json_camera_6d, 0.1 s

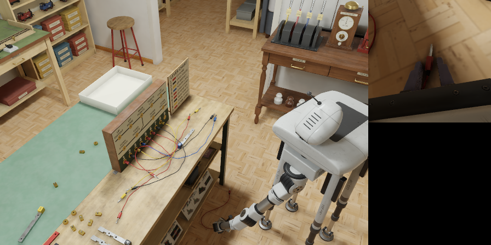R 344 753 2376, 51 17 85, 74 43 -52, 30. Base. Camera 2157, -3 -75 -66
{"arm": {"position": [0.344, 0.753, 2.376], "rotation": [0.452, -0.887, -0.095, 0.735, 0.431, -0.524], "gripper": 0.030}, "base": [0.000, 0.000, 0.000]}

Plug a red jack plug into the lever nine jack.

{"arm": {"position": [0.344, 0.753, 2.376], "rotation": [0.453, -0.887, -0.095, 0.735, 0.431, -0.523], "gripper": 0.000}, "base": [0.000, 0.000, 0.000]}
